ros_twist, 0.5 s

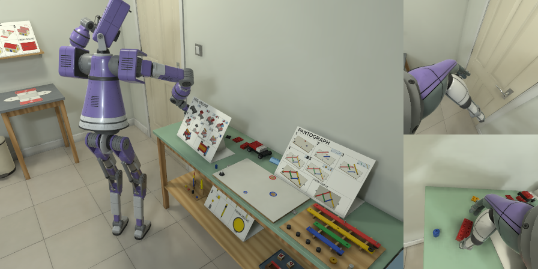R 427 -393 40, 20 4 -98, 19 -98 0, 77, tips 15 1 124, 24 93 125, 6 93 125, -10 40 66. L 530 226 581, 41 -64 -65, -81 -58 6, 96, tips 15 12 123, 21 -106 124, 4 -106 125, -13 -107 122. Base. Camera -1436 -944 981, 85 22 -48, 24 -97 -1

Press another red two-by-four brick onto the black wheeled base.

right_twist: {linear: {x: -0.002, y: 0.001, z: -0.037}, angular: {x: 0.00, y: 0.00, z: 0.02}}
right_gripper: {position: 0.078}
right_thumb: {thumb_x: 0.000, thumb_y: 0.000, thumb_z: 0.000}
right_index: {index_x: 0.000, index_y: 0.000, index_z: 0.000}
right_middle: {middle_x: 0.000, middle_y: 0.000, middle_z: 0.000}
right_ring: {ring_x: 0.000, ring_y: 0.000, ring_z: 0.000}
left_twist: {linear: {x: 0.000, y: 0.000, z: 0.000}, angular: {x: 0.00, y: 0.00, z: 0.00}}
left_gripper: {position: 0.096}
left_thumb: {thumb_x: 0.000, thumb_y: 0.000, thumb_z: 0.000}
left_index: {index_x: 0.000, index_y: 0.000, index_z: 0.000}
left_middle: {middle_x: 0.000, middle_y: 0.000, middle_z: 0.000}
left_ring: {ring_x: 0.000, ring_y: 0.000, ring_z: 0.000}
cmd_vel: {linear: {x: 0.000, y: 0.000}, angular: {z: 0.000}}
